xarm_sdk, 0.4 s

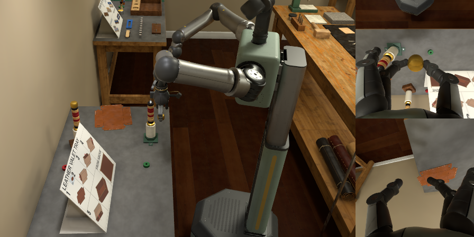R 587 -287 184, 41 4 -91, -9 100 0, 53, tips 0 -36 145, 23 103 129, 0 35 146, -23 101 131. L 465 121 246, 0 1 -100, -17 98 1, 28, tips 0 26 144, 23 -78 145, 0 -20 146, -23 -78 145. Base. Camera 114 1545 1291, 15 -80 -59, -98 -21 4
right.set_servo_cartesian([587.3, -287.5, 183.7, -179.9, 24.3, -174.5])
right.set_gripper_position(360)
right.move_thumb(0.0, -36.2, 144.7)
right.move_index(23.0, 102.9, 129.0)
right.move_middle(0.0, 34.9, 146.0)
right.move_ring(-23.0, 100.7, 130.9)
left.set_servo_cartesian([465.3, 120.8, 246.3, 179.5, -0.1, -169.9])
left.set_gripper_position(190)
left.move_thumb(0.0, 25.9, 144.1)
left.move_index(23.0, -77.8, 145.3)
left.move_middle(0.0, -20.0, 145.9)
left.move_ring(-23.0, -78.1, 145.1)
base.move(0.0, 0.0, 0.0)

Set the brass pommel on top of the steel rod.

right.set_servo_cartesian([587.2, -287.7, 183.8, -179.8, 24.3, -174.5])
right.set_gripper_position(367)
right.move_thumb(0.0, -36.2, 144.6)
right.move_index(23.0, 102.8, 129.1)
right.move_middle(0.0, 35.3, 146.1)
right.move_ring(-23.0, 103.6, 129.0)
left.set_servo_cartesian([474.6, 97.5, 291.2, 179.4, 0.0, -152.5])
left.set_gripper_position(91)
left.move_thumb(0.0, 1.6, 134.5)
left.move_index(23.0, -78.1, 145.2)
left.move_middle(0.0, 15.2, 127.7)
left.move_ring(-23.0, -78.6, 145.0)
base.move(0.0, 0.1, 0.0)
